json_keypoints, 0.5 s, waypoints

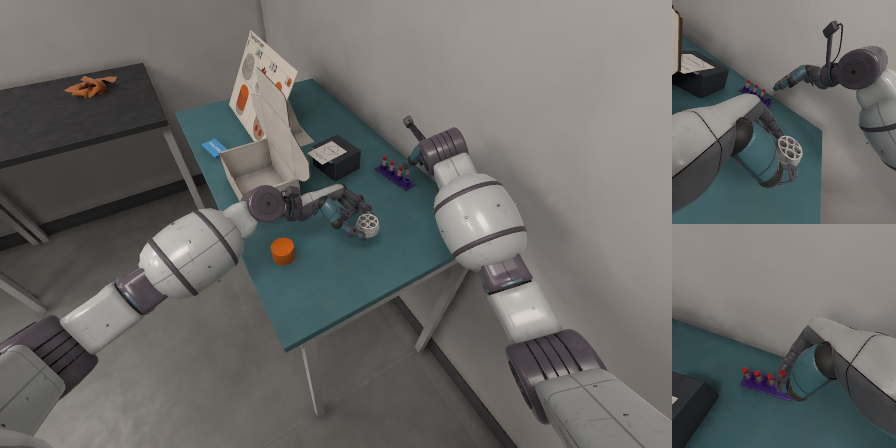R 901 -110 103, 38 43 -82, 75 -66 0, 0, tips 21 43 153, 24 71 154, 9 54 83. L 660 10 90, -22 -84 -50, -97 25 1, 32, tips 22 -22 153, 22 -92 154, 9 -56 78. Base. Head 7 48. Camera 132 11 677, 66 9 -75, 13 -99 0
{"right": {"points": [856.2, -161.7, 201.5, 893.9, -103.4, 103.1, 908.9, -116.6, 103.1], "thumb": [21.3, 42.8, 152.5], "index": [24.3, 70.6, 154.3], "middle": [8.7, 54.3, 83.2]}, "left": {"points": [687.2, 110.6, 149.6, 635.3, 16.7, 90.0, 685.6, 3.6, 89.6], "thumb": [21.7, -21.7, 153.2], "index": [21.6, -92.2, 154.5], "middle": [8.7, -55.9, 78.2]}, "base": [0.0, 0.0, 0.000], "head": [0.130, 0.845]}

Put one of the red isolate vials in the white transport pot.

{"right": {"points": [763.0, -127.1, 263.0, 783.6, -60.7, 164.7, 801.7, -69.5, 164.6], "thumb": [22.1, 51.5, 149.5], "index": [25.1, 62.4, 151.5], "middle": [8.7, 55.4, 78.8]}, "left": {"points": [685.7, 110.4, 149.2, 642.4, 13.7, 89.8, 677.8, 5.0, 89.4], "thumb": [24.6, -56.1, 144.1], "index": [27.2, -57.6, 144.7], "middle": [8.7, -55.9, 78.1]}, "head": [0.113, 0.843]}
